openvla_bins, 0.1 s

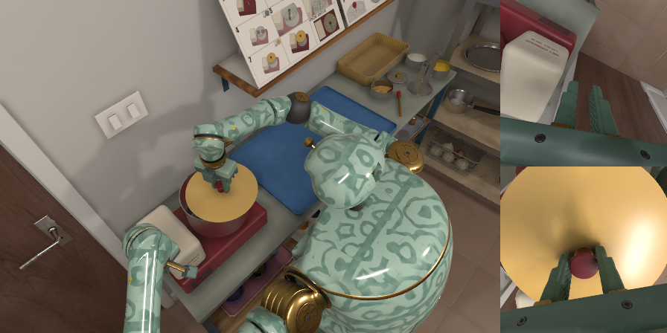R -86 58 994, 8 61 79, 89 31 -33, 31. L -216 264 823, -9 52 85, -52 70 -49, 16. Base. Camera 1078, -8 -61 -79

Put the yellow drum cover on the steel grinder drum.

118 126 133 128 128 128 0 128 128 128 128 128 128 37 128 128 128
